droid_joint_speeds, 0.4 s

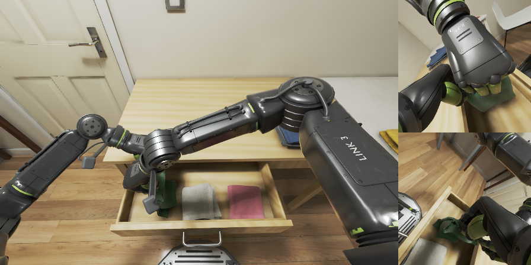R joints 90 1 -103 107 73 -52 20, 294 151 862, 8 -15 -99, -2 99 -15, 2, tips 14 29 124, 21 46 124, 3 47 125, -12 47 121, -28 49 109. L joints 31 48 -33 112 98 -75 -48, 371 135 865, -6 -23 -97, -1 97 -23, 2, tips 16 -32 124, 22 -50 126, 2 -49 126, -13 -46 122, -27 -49 109. Torso joints 380. Base. Head 0 49. Camera 100 2 1346, 66 0 -75, 0 -100 0

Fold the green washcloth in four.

[-0.16, -0.10, -0.03, -0.14, -0.17, 0.08, 0.02, 1.00, 0.000, 0.000, 0.000, 0.000, 0.000, 0.000, 0.000, 0.000, 0.000, 0.000, 0.000, 0.000, 0.000, 0.000, 0.000, -0.09, 0.08, 0.01, -0.07, 0.00, -0.01, -0.15, 1.00, 0.000, 0.000, 0.000, 0.000, 0.000, 0.000, 0.000, 0.000, 0.000, 0.000, 0.000, 0.000, 0.000, 0.000, 0.000, 0.001, 0.000, 0.000, 0.000, 0.00, 0.00]
